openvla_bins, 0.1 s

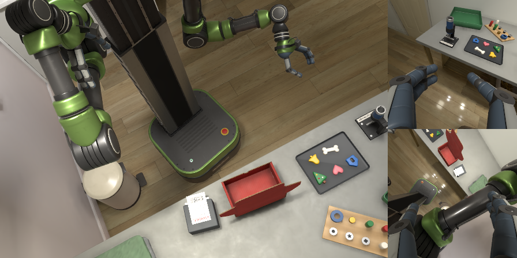R -262 -178 1031, 37 58 73, -20 81 -54, 126, tips 0 -75 146, 12 74 147, -12 74 147. L 449 -250 1541, 71 66 25, -64 75 -18, 56, tips 0 37 145, 12 -36 146, -12 -36 146. Base. Camera 2394, -17 -37 -91

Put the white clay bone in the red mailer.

129 128 128 128 128 128 255 128 128 128 128 128 128 128 128 128 129 128 128 128 128 128 114 128 128 128 128 128 128 128 128 128 136 139 117
